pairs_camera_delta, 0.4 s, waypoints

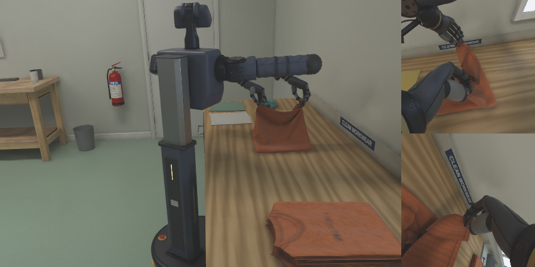R 533 -171 1740, 4 98 -21, 100 -3 8, 0, tips 17 44 121, 20 60 125, 4 59 124, -12 54 122, -28 56 109. L 308 -157 1734, 9 98 -20, -99 7 -9, 0, tips 16 -44 121, 21 -58 125, 5 -56 123, -12 -53 122, -28 -56 110. Base. Camera 1490, -4 -94 -34

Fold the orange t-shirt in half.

R: position x=+2 y=+6 z=-14 rotation rx=-0.4 ry=+1.3 rz=+0.6 grip=-1 thumb thumb_x=+0 thumb_y=+10 thumb_z=-4 index index_x=+0 index_y=-9 index_z=-4 middle middle_x=+0 middle_y=-4 middle_z=-2 ring ring_x=+0 ring_y=+0 ring_z=+0 little little_x=+0 little_y=+0 little_z=+0 | L: position x=+3 y=+3 z=-10 rotation rx=+0.0 ry=+1.4 rz=+0.2 thumb thumb_x=+1 thumb_y=-10 thumb_z=-4 index index_x=-1 index_y=+9 index_z=-3 middle middle_x=+0 middle_y=+2 middle_z=-1 ring ring_x=+0 ring_y=+0 ring_z=+0 little little_x=+0 little_y=+0 little_z=+0 | base forward=+0 left=+0 turn_left=+1.1
